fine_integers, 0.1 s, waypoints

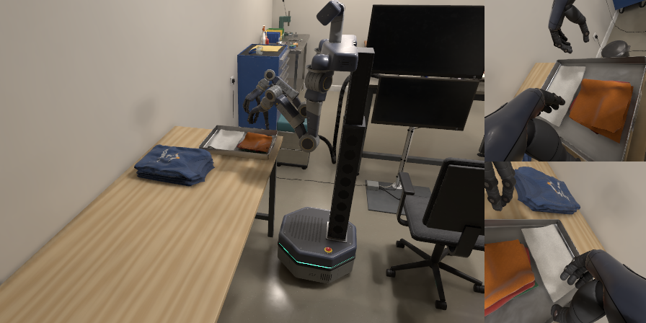R 476 -97 183, 0 0 -100, 81 59 0, 40, tips 15 19 124, 21 74 125, 4 75 125, -13 75 122, -27 77 110. L 378 119 193, 0 1 -100, -80 60 0, 96, tips 15 12 123, 21 -106 124, 4 -106 125, -13 -107 121, -28 -103 103. Base. Camera 0 1827 927, 24 -84 -48, -96 -27 -1
47591,-9656,18287,-14229,-28007,-53,4015,1463,1933,12421,2093,7432,12531,376,7463,12519,-1275,7501,12163,-2744,7664,10955,37791,11914,19290,-14022,28089,90,9600,1528,1192,12312,2137,-10558,12426,378,-10619,12527,-1258,-10668,12139,-2794,-10287,10309,0,0,0

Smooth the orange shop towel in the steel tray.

47039,-9838,18626,-14151,-28051,43,5122,1463,1033,12421,2093,8332,12531,376,8363,12519,-1275,8401,12163,-2744,8664,10955,37722,12148,19436,-14238,27902,-40,9575,1531,1183,12319,2133,-10574,12420,382,-10607,12530,-1251,-10659,12110,-2828,-10458,10293,-4,-41,-1
